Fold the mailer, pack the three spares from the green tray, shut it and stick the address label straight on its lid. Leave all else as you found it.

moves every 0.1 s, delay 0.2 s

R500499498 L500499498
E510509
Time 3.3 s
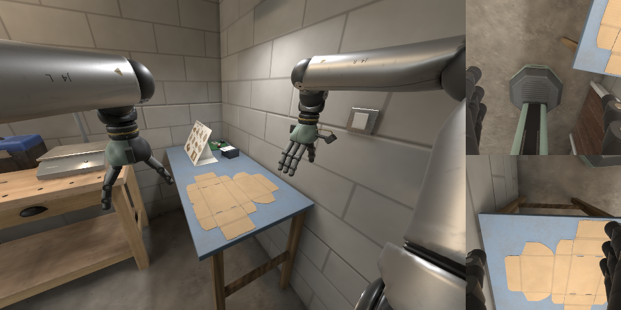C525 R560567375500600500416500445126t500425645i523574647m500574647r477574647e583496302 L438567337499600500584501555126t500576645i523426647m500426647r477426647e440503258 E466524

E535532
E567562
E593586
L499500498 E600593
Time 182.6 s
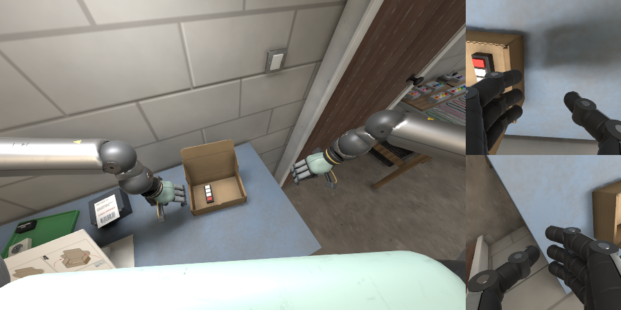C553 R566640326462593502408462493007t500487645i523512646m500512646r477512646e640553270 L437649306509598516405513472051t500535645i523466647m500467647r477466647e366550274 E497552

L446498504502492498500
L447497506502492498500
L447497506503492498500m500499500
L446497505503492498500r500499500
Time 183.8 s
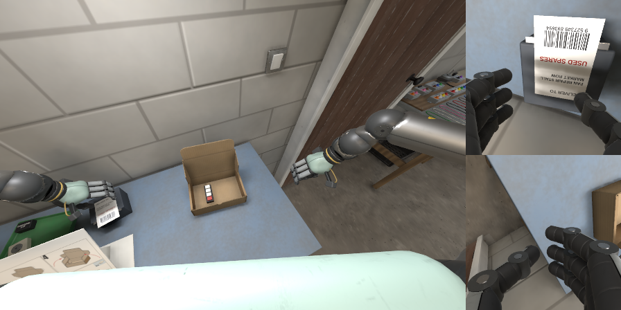C553 R566639327462593502408462493007t500487645i523512646m500512646r477512646e640553270 L367647306508597525418520447070t500544645i523458647m500457647r477458647e356559216 E497552

L454504475497498504500
L453504474497498504500
L452504472497499504500
L454503473497499504500
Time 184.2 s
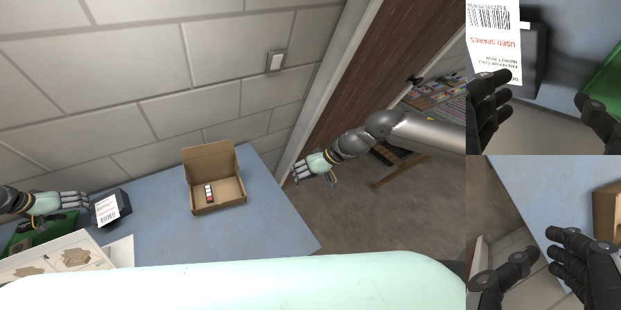C553 R566640327462593502408462493007t500487645i523512646m500512646r477512646e640553270 L346649295503598521419514443070t500544645i523458647m500457647r477457647e357561210 E497552

L454503474497498504500e501502497
L454504474497498504500
L453504474497499504500
L453504473497499504500
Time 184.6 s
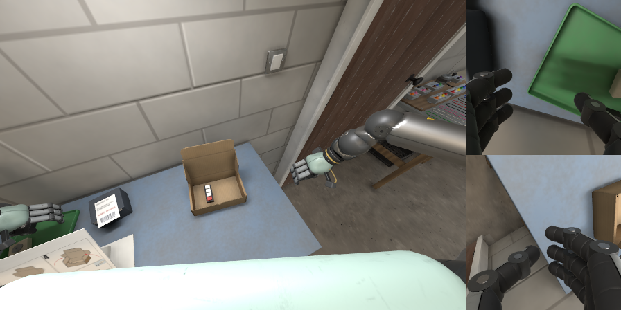C553 R566640327462593502408462493007t500487645i523512646m500512646r477512646e640553270 L322651282497599516419507441070t500544645i523458647m500457647r477457647e358561208 E497552

L454505474497499503500
L456508476497499503500
L461513480
L470515485
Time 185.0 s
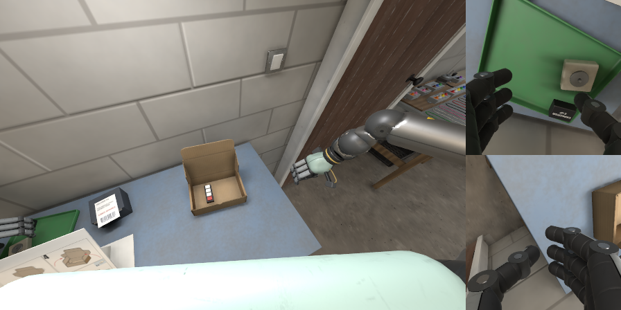C553 R566640327462593502408462493007t500487645i523512646m500512646r477512646e640553270 L303655272493599511420501440070t500544645i523458647m500457647r477457647e357559212 E497552

L482509491
L495502497500499501500
hold
hold
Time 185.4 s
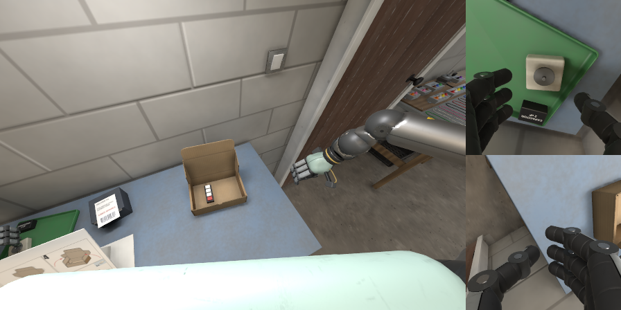C553 R567640327462593502408463493007t500487645i523512646m500512646r477512646e640553270 L296659269492599511420501440070t500544645i523458647m500457647r477457647e356558218 E497552

hold
hold
L502498500
L503498499
hold
